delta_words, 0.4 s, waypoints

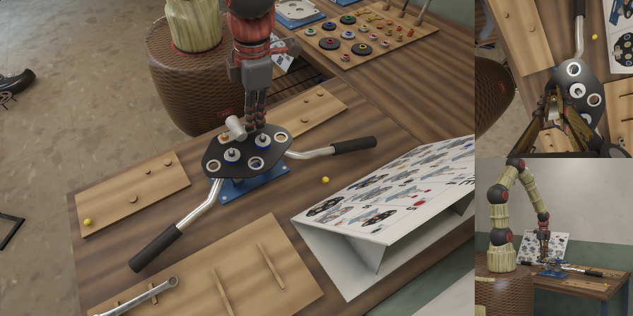R 7 432 413, -1 100 0, 27 0 -96, 13. Camera 1422, -6 82 57, 100 7 0

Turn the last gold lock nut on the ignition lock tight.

R right 1 up 1 away 2 ccw 11 open 15
